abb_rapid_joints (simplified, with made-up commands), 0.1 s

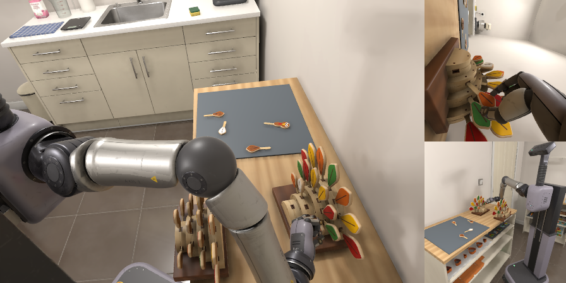R joints 150 68 -72 86 -78 93 -17, 274 -597 103, 74 -43 -52, 67 51 54, 15, tips 13 20 104, 13 58 105, 5 37 56, -9 35 49. Torso joints 826. Base. Camera -118 -606 712, 62 41 -67, 47 -87 -11
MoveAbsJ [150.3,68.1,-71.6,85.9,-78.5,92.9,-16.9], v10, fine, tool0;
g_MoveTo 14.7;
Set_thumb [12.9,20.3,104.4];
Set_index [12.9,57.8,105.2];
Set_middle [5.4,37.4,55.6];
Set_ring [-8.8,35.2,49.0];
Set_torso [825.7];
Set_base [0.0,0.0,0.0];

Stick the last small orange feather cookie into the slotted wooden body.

MoveAbsJ [150.2,68.3,-71.2,86.1,-78.5,92.6,-17.1], v20, fine, tool0;
g_MoveTo 0.4;
Set_thumb [12.9,25.6,103.5];
Set_index [12.7,52.8,104.2];
Set_middle [5.4,37.5,55.8];
Set_ring [-8.8,35.1,48.6];
Set_base [0.2,0.1,0.0];
